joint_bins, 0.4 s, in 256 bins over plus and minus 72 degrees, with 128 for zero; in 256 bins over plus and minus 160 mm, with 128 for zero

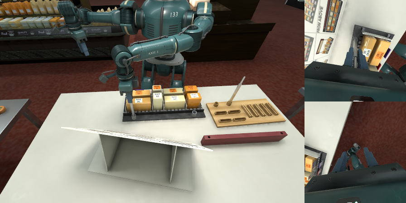R joints 116 95 -94 122 -80 109 -115, 300 -421 231, 0 1 -100, -59 -81 -1, 49. L joints 94 -10 -93 44 95 -91 -22, 546 -73 156, 0 1 -100, -97 -25 -1, 13. Torso joints 416. Base. Camera 947 125 595, -67 -16 -73, -21 98 -2

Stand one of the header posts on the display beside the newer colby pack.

128 128 128 128 128 128 128 113 125 128 127 128 126 130 128 0 128 128 128 128
